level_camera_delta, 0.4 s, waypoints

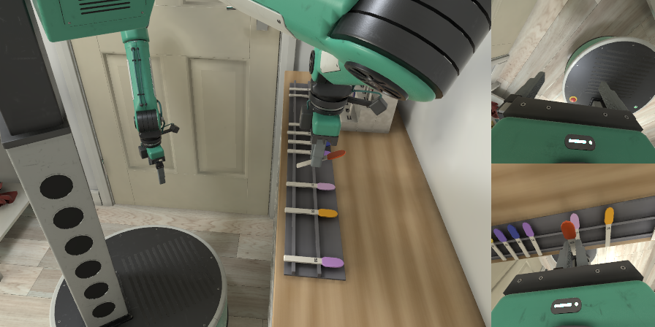R 151 489 639, -3 100 1, -10 1 -100, 11. L -308 886 1077, 0 100 0, 47 0 -88, 110. Camera 1412, 1 62 78, 100 -1 0

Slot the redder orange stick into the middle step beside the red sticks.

R527476646497500462496 L500500500500500500500
